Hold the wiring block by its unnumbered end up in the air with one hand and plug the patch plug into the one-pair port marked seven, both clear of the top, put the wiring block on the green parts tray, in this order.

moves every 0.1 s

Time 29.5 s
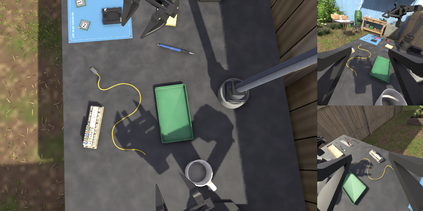C578 R477678336444532424425518563066 L498693238451508587585480549066

R500492500498500501500 L499496500501500501500
L495498502499501501500
L488501506497503501500
L476506512492507501500
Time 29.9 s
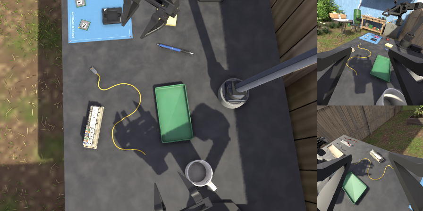C578 R477678336444532424425519563066 L496694239453510588586482548066

L463510519488511502500
L452515523484515502500
L445520527481517502500
L442523528479518501500
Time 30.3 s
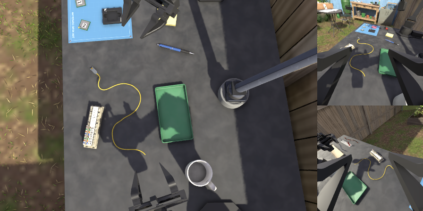C578 R477678336444532424425520563066 L482701247468527591593490536066

L440524529478518502500
L440524529478519502500
L440524529478519503500
L440525529478519503500
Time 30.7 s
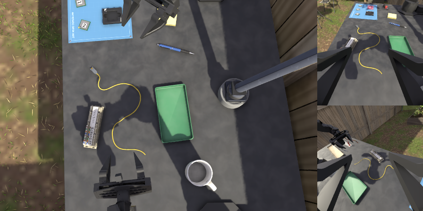C578 R477678336444532424425520563066 L463710256487549586598497517066

L441525529478519503500
L442527529479520503500
L444529529479520503500
L450534527482518503500
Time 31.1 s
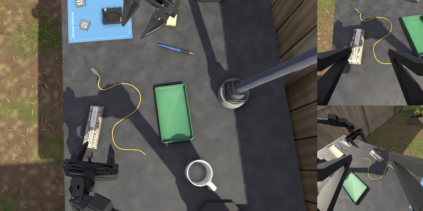C578 R477678336444532424425520563066 L445721265503568573600499497066

L460538523485514503500
L472536518490510503500
L483530512
L491518508
